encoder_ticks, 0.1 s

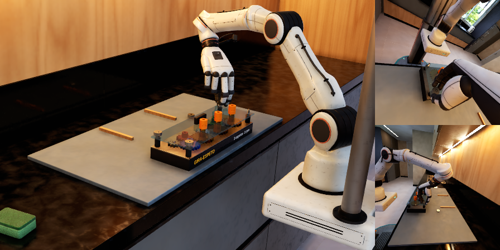R joints 23 41 63 -50 147 136, 556 -202 114, -1 0 -100, -79 61 0, 20, tips 21 46 176, 33 87 178, 9 88 178, -14 61 79, -31 59 72. Torso joints 526. Base. Camera -362 1471 736, 50 -79 -36, -83 -55 5
2313,2517,2762,1478,3717,3597,20,21,46,176,33,87,178,9,88,178,-14,61,79,-31,59,72,526,0,0,2048

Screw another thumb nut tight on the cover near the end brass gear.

2268,2508,2775,1358,3727,3403,24,21,43,176,33,90,178,9,90,178,-14,61,80,-30,59,72,526,0,0,2048
